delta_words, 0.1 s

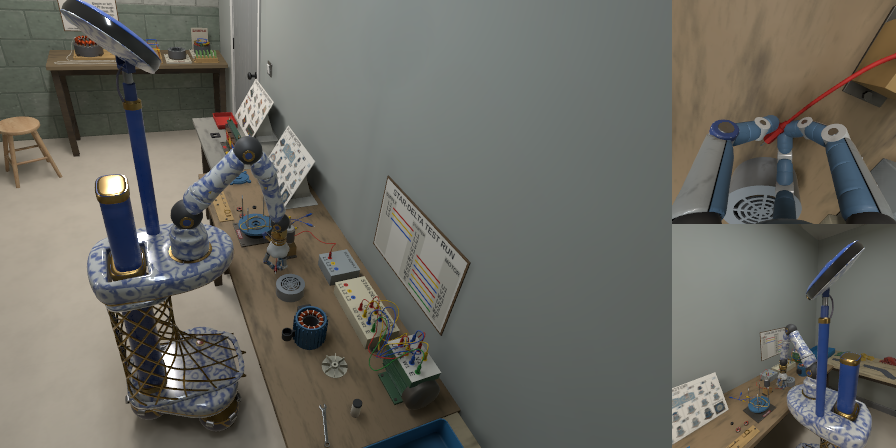R -106 1273 1391, -3 100 8, 96 0 26, 5, tips 0 -15 144, 4 6 141, -7 5 140. Base. Camera 1302, 7 59 80, 99 -11 0

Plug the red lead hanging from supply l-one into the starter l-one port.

R up 22 open 5t500522487i480486483m519488485 B500500500
